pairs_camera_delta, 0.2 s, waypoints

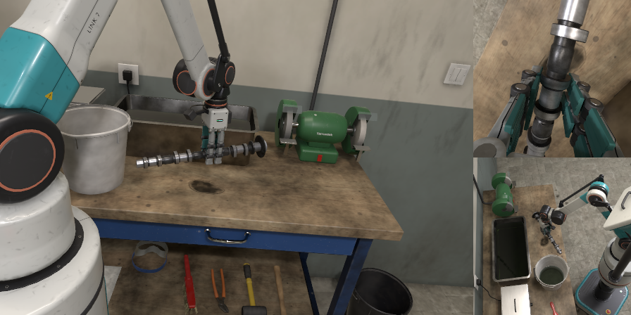R -77 -10 1054, -11 88 47, -38 -47 79, 33. Camera 632, 11 -87 -48

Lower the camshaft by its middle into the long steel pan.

position x=+10 y=-93 z=+32 rotation rx=-0.2 ry=+3.7 rz=+1.7 grip=-33
